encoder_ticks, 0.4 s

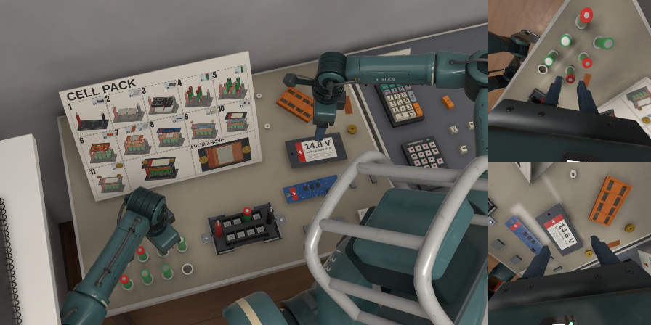R joints 90 38 -106 91 -90 74 -6, 498 -185 917, 0 0 -100, 85 -52 0, 78. L joints 65 62 -80 113 74 -83 -21, 400 275 892, 0 0 -100, 95 31 0, 30. Torso joints 435. Base. Camera -48 318 2144, 39 -21 -90, -46 -89 2
3076,2477,842,3080,1024,2892,1985,78,2783,2755,1134,3333,2895,1107,1810,30,435,0,0,2048

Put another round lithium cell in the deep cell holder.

3076,2477,842,3080,1024,2892,1984,78,2776,2747,1118,3316,2882,1128,1806,30,435,0,0,2048
